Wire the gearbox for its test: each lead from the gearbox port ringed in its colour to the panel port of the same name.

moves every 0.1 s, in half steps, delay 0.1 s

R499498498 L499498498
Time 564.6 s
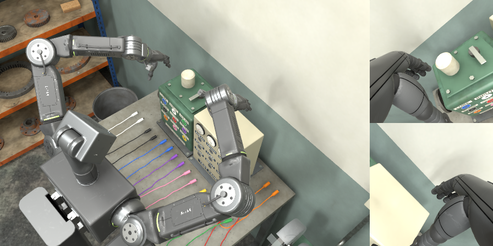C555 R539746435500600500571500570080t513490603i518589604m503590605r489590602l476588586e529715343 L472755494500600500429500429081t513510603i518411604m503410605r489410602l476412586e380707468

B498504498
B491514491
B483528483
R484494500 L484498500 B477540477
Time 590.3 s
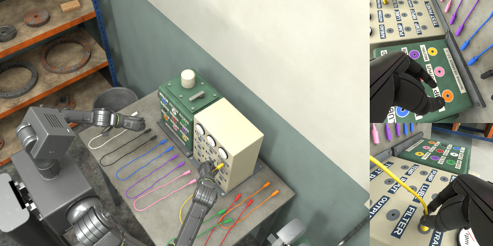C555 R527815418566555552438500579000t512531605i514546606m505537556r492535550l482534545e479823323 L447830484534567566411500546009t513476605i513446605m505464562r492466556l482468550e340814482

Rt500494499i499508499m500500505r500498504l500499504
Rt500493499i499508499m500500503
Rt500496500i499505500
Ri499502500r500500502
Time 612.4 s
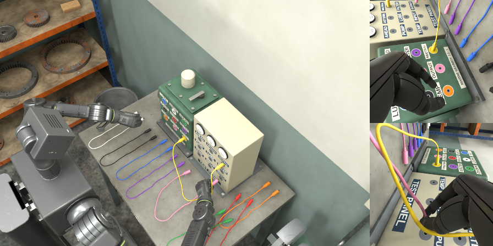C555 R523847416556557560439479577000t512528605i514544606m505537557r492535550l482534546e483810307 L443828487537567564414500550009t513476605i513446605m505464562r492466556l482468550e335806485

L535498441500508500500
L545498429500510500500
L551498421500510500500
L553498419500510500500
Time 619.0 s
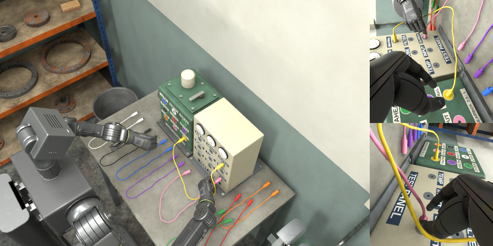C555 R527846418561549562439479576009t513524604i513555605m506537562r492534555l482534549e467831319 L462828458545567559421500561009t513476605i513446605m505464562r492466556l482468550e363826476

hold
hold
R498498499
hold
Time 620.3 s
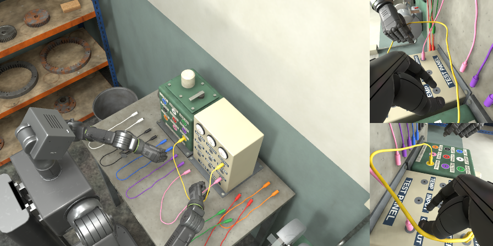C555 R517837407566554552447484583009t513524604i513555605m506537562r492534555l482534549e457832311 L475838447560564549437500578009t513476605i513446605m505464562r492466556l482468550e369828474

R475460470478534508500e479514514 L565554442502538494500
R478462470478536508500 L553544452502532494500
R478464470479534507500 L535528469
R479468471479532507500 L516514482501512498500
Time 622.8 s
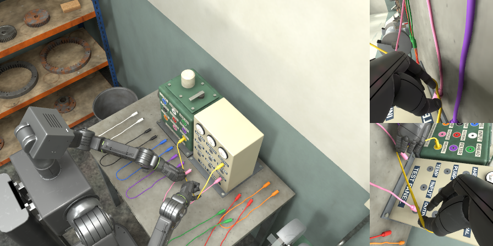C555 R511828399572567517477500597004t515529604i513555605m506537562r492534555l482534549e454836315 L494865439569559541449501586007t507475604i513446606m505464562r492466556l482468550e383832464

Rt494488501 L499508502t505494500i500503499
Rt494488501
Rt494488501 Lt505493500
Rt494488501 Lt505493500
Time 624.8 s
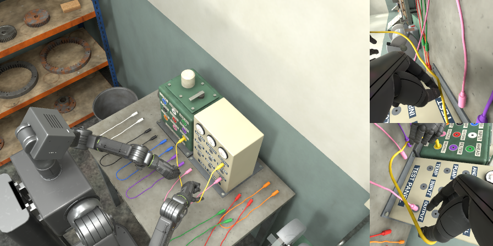C555 R511828398572567517477500597016t508517605i513555605m506537562r492534555l482534549e454836315 L489852436569560541449500586000t513461603i514453605m505463554r492466548l482466544e380832466

Rt504503500 Lr500499499
Rt504503500 Lt501496498i501506498
Rt503503500
Rt502503500 Lt500501502i500501501m500501509r500502508l500502507
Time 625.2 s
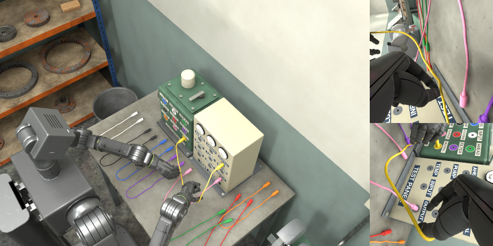C555 R511828398572567517477500597012t513521605i513555605m506537562r492534555l482534549e454836315 L489852436569560541449500586000t513461603i514453605m505462553r492465547l482465543e379832466

Li500502501
Rt501502500 Lt500509501i500496500m500500505r500501504l500501504
Rt500501500 Lt500513499i499493499m500500502r500500502l500500502
Lt500512499m500500501
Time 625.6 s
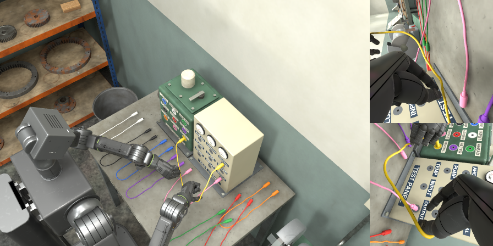C555 R511828398572567517477500597009t514524605i513555605m506537562r492534555l482534549e454836315 L489852436569560541449500586000t513466605i514451605m505463561r492467554l482467549e379832466

Rt499500500
hold
hold
hold
hold
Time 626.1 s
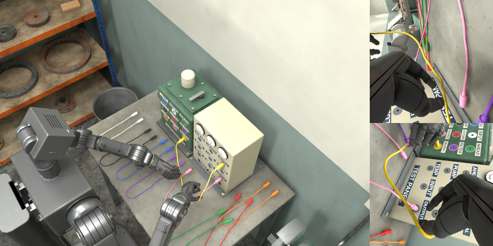C555 R511828398572567517477500597009t513524605i513555605m506537562r492534555l482534549e454836315 L489852436569560541449500586009t513476604i513445605m505463562r492467555l482467550e380832466

L511510506500494500500
L523520513500490500500
L535528517500486500500
L536530518500484500500
L526522512
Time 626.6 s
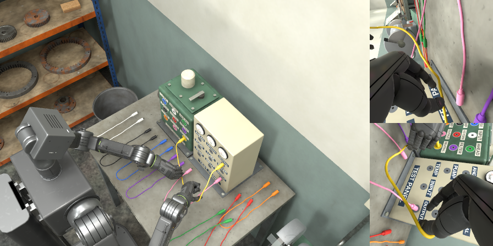C555 R511828398572567517477500597009t513524605i513555605m506537562r492534555l482534549e454836315 L492855437567560544445500584009t513476604i513445605m505463562r492467555l482467550e382833463

L512510507
L502502504
L499500502500498500500
hold
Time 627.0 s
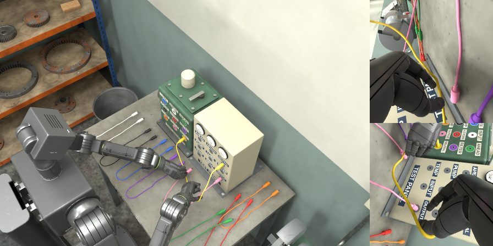C555 R511828398572567517477500597009t513524605i513555605m506537562r492534555l482534549e454836315 L495858439565560547441500581009t513476604i513445605m505463562r492467555l482467550e384834461

hold
hold
L500514503
L504530505500502500500
L504542505
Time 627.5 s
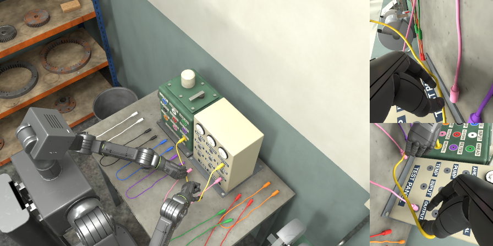C555 R511828398572567517477500597009t513524605i513555605m506537562r492534555l482534549e454836315 L495858439564560547441500580009t513476604i513445605m505463562r492467555l482467550e384834460

L503542502t500499500
Rt499499500 L500532500t501494499i501504499m500500499r500499499l501500499
L498520499t502491498i501507498m500500497r500500497l501500498
Rt498497500
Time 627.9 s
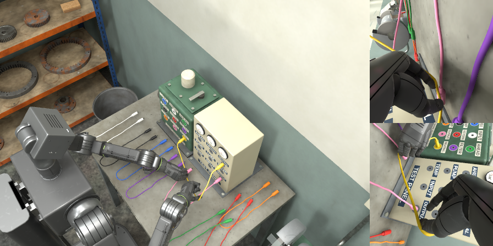C555 R511828398572567517477500597007t514526604i513555605m506537562r492534555l482534549e454836315 L496864440565560547441500581009t509477604i513447604m505463562r492467555l482467550e384835459

Rt498496500 Lm500500497l500500498
Rt498495500 Lm500500497r500500498l500500498
Rt497493501 Lr500500498
Lm500500497r500500498l500500498
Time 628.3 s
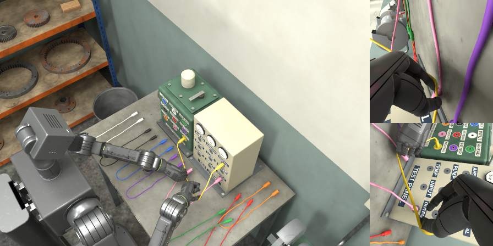C555 R511828398572567517477500597005t514528604i513555605m506537562r492534555l482534549e454836315 L496865440565560547441500581004t509473603i513450604m505463558r492467552l482467547e384835459

Rt497492501 L498496499502500501500r500500498
L497482498m500500498l500500498
Rt497492501 L491462493m500500498r499499498l500499498
Rt497494501 L479444484t503495499m500499498
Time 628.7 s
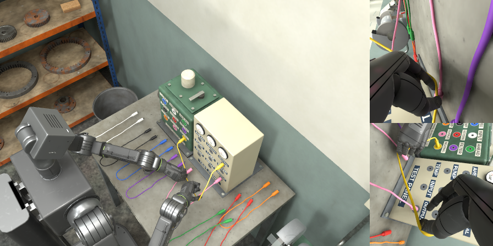C555 R511828398572567517477500597008t513525604i513555605m506537562r492534555l482534549e454836315 L496864440565560547441500581003t510473603i513450604m505463555r492467550l482467545e384835459

L472436478
L468440475i500503500r500499499l500499499
Rt501499500 L474454482
Rt502500500 Lt500498500r500499499
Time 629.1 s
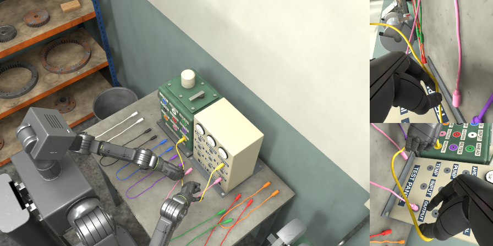C555 R511828398572567517477500597013t510520605i513555605m506537562r492534555l482534549e454836315 L493855437565560547441500581000t513469603i514452603m505462553r491466548l482466544e382835460

Rt502502500 Lt500498500i500502499r500499500
Rt502504500 Lt500498500i500502499r500499500
Lt499502502i499499502m500501509r500501508l501502507
Lt499501502i499497502
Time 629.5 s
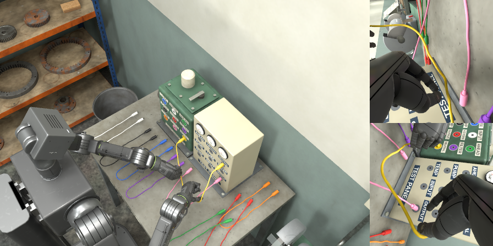C555 R511828398572567517477500597011t512522605i513555605m506537562r492534555l482534549e454836315 L491852436564560547441500581000t513467602i514455603m505462553r492465548l482465543e382835460

Lt500500502i500500502
Lt500497501i500503501l500500502
Lt500495500i501505500
L502508504t500496499i501504499
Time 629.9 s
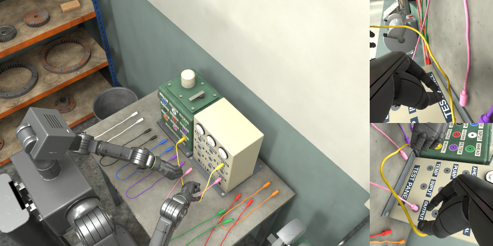C555 R511828398572567517477500597009t513524605i513555605m506537562r492534555l482534549e454836315 L491852436564560547441500581000t513467605i513453606m505463562r492466555l482467550e382835460

L507516508t501491497i502509497m500500499r500500499l500500499
L507514508t501491497i502510497m500500497r500500497l500500498
Lt500494498i500506498
Li500506498m500500497r500500498l500500498
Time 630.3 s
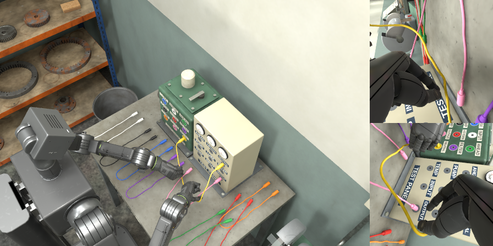C555 R511828398572567517477500597009t513524605i513555605m506537562r492534555l482534549e454836315 L492854437564560547441500581000t513464604i515456606m505463561r492466554l482467549e382835460

Lt500495498i500505498m500500498r500500498l500500498
L499502502m500500498l500499498
L502510504t501495498r500499499
L505520506
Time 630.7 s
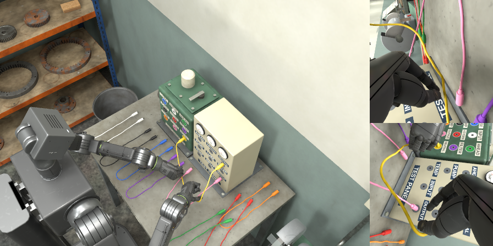C555 R511828398572567517477500597009t513524605i513555605m506537562r492534555l482534549e454836315 L492855437564560547441500581000t512465604i514456606m505463558r492466551l482466546e382835461

L509528507
L510532510
L511532509t501491497i502509497m500500499r500500499
L510532510m500500498r500500498l500500498
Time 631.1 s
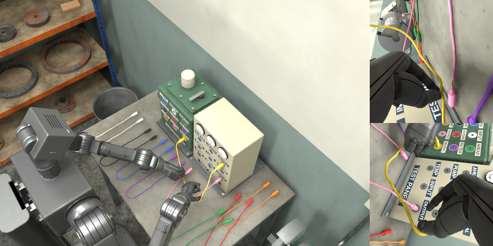C555 R511828398572567517477500597009t513524605i513555605m506537562r492534555l482534549e454836315 L494859438564560547441499581000t512465604i514456606m505463557r492465551l482466546e383835460

L510532510t501490497i501510496m500500498
L508528509m500500498r500499498l500499498
L505518504m500499498
Lt502491497i501508497r500499499
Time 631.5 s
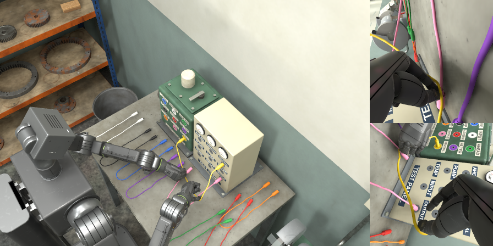C555 R511828398572567517477500597009t513524605i513555605m506537562r492534555l482534549e454836315 L496864440565560547441500581000t511464604i514457605m505463555r492465549l482465544e384834460

Rt499500499 Lt502493498i501507498
Lt502492497m500500501
Lt503491497i502509497
Lt503490497
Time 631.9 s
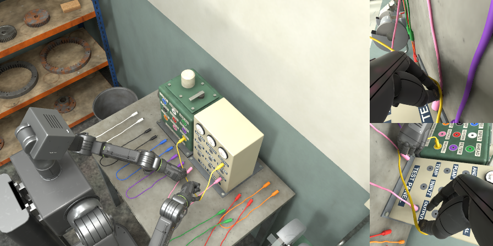C555 R511828398572567517477500597008t513525604i513555605m506537562r492534555l482534549e454836315 L496865440565560547441500581000t511465605i514457605m505462554r492464548l482465544e384835459

Rt499498500 Lm500500499
Lt502494498i500504498m500501500r500501501l500501501
Rt499498501 Lt502506500i499493501m500501504r500501503
Lt502517500i498481500m500501507r500502505l501503504
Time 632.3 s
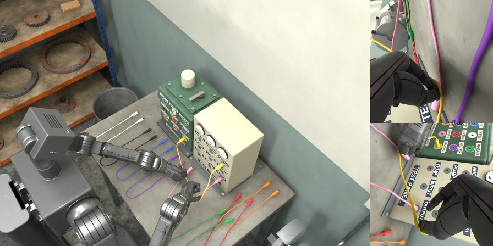C555 R511828398572567517477500597008t513525604i513555605m506537562r492534555l482534549e454836315 L496865440565560547441500581000t511465605i515458605m505463554r492465549l481466544e384835459

Lt501519500i498476501m500501506r500501503l501501505
Lt500520500i498478498m500500504
Rt499498500 Lt501518499i499482497r500500502
L497500500t501515499i499488497l500500501
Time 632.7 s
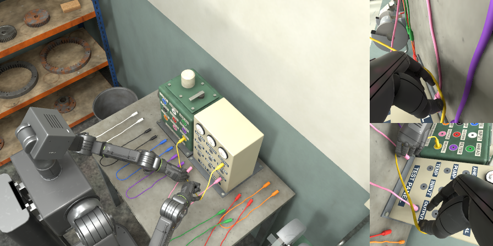C555 R511828398572567517477500597008t513525604i513555605m506537562r492534555l482534549e454836315 L496865440565560547441500581017t512481604i513438605m506464562r492466553l482467549e384835459

Rt499497500 Li500491498l500500501
Lt501502501i500498501r500500502
Lt501491500i501508501m500500499r499500500l500500499
Rt498496501 Lt501485499i501515501m500500497r500500497l500500498
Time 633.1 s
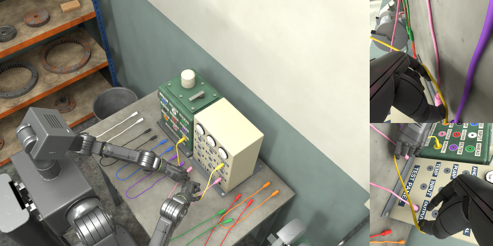C555 R511828398572567517477500597008t513525604i513555605m506537562r492534555l482534549e454836315 L496865440565560547441500581027t512487604i512431603m505464562r492466555l482467550e384835459

Lt502484498i502516499r500500497l501500498
Lt502488498i501511499m500500497l501500498
Lm500500497r500500498l501499498
Lt501499501i500500501r500500498l500500498
